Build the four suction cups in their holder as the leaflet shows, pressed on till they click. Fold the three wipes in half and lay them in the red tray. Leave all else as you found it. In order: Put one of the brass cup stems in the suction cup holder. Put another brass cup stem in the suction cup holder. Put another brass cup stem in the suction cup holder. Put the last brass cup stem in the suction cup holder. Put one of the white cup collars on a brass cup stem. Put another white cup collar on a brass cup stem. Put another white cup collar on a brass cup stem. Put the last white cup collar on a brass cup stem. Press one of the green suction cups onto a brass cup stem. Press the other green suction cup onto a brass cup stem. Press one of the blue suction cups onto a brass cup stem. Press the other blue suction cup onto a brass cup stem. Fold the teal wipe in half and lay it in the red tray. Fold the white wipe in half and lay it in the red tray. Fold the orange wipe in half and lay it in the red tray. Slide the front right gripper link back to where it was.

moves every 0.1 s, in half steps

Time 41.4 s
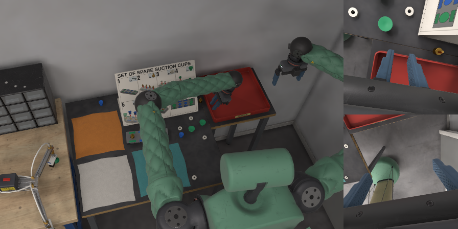C556 R643836532500600500596500527110e745800461 L570917555462592489474501597025e488834493

L476502578e547512508
L475502572502500500500e549514508
L477504560e546514506
L476510545
L474514535
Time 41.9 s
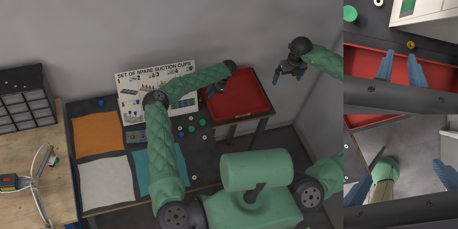C556 R643836533500600500596500526110e745800461 L565919573462592489473501596025e495836494

L475518523
L480512516
L487506510
L494502503
L498500500
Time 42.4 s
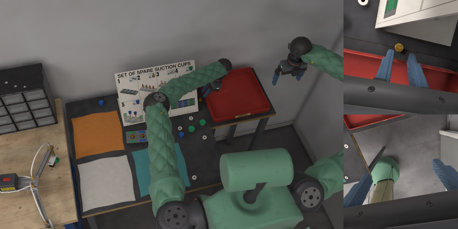C556 R643836533500600500596500526110e745800461 L560922578462592489473500596025e496838494

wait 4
L498496496
hold
L498496496
hold
hold
L495502495
